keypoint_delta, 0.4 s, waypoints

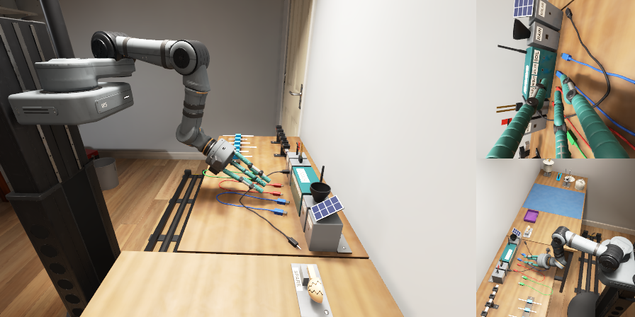R 79 395 643, 82 50 -28, -52 43 -74, 32. Base. Camera 457, 0 42 91, 100 1 0

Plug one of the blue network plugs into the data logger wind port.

R546531483500501501500501501 B500500500
